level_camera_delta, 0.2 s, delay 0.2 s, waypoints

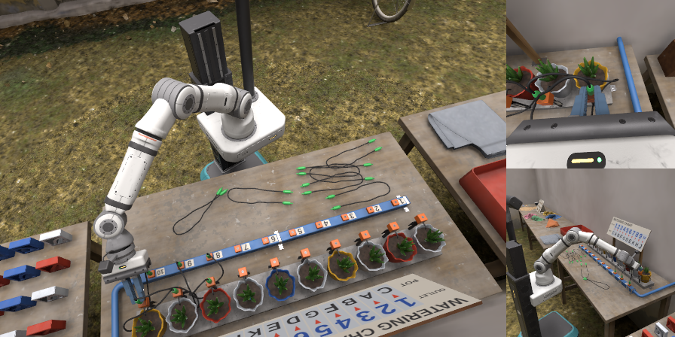R -356 809 88, 21 66 -72, -96 0 -28, 12. Base. Camera 969, -4 85 52, 100 5 0

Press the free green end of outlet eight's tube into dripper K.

R500509500504500501488 B501500500
